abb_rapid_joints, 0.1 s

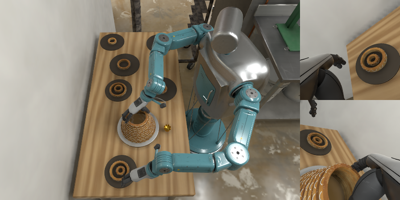R joints 110 -8 -93 64 67 -75 68, 592 109 1024, 2 -1 -100, 99 14 2, 96, tips 16 -17 121, 21 108 123, 5 110 124. L joints 101 54 -90 72 78 -57 21, 659 396 973, 0 0 -100, -100 0 0, 96, tips 15 30 112, 21 -123 113, 4 -124 114. Torso joints 258. Base. Camera 679 612 1976, -16 -51 -84, -96 29 1
T_ROB_R: MoveAbsJ [110.5,-7.5,-93.4,64.1,66.5,-75.0,67.9], vmax, fine, tool0;
T_ROB_R: g_MoveTo 96.0;
T_ROB_R: Set_thumb [15.5,-17.0,120.8];
T_ROB_R: Set_index [21.2,108.4,123.1];
T_ROB_R: Set_middle [4.5,109.7,123.7];
T_ROB_L: MoveAbsJ [101.3,54.0,-90.3,71.6,78.0,-56.5,21.2], vmax, fine, tool0;
T_ROB_L: g_MoveTo 96.0;
T_ROB_L: Set_thumb [15.4,30.1,112.3];
T_ROB_L: Set_index [21.2,-123.3,113.0];
T_ROB_L: Set_middle [4.3,-124.0,113.6];
Set_torso [258.0];
Set_base [0.0,0.0,0.0];

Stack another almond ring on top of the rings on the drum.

T_ROB_R: MoveAbsJ [110.2,-7.6,-93.6,64.2,66.3,-74.9,68.2], vmax, fine, tool0;
T_ROB_R: Set_thumb [14.2,-7.7,123.0];
T_ROB_R: Set_index [21.0,98.4,126.1];
T_ROB_R: Set_middle [4.5,102.8,124.9];
T_ROB_L: MoveAbsJ [101.3,54.0,-90.3,71.5,78.1,-56.5,21.1], vmax, fine, tool0;
T_ROB_L: Set_thumb [15.4,30.0,112.4];
Set_base [0.0,0.1,0.0];
